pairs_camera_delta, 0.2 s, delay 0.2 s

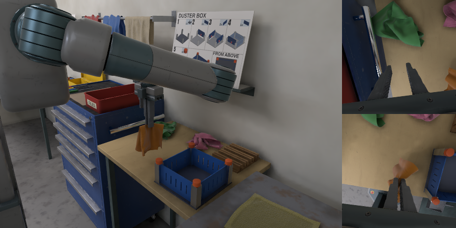R -90 41 1040, -1 93 36, 69 26 -67, 6. L -133 -38 1267, -1 93 36, 67 27 -69, 38. Base. Camera 1428, 1 -93 -36

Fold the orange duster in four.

R: position x=+24 y=-6 z=-19 rotation rx=-0.4 ry=-0.5 rz=-0.5 grip=-1 | L: position x=+0 y=+0 z=+0 | base forward=+0 left=+0 turn_left=+0.0
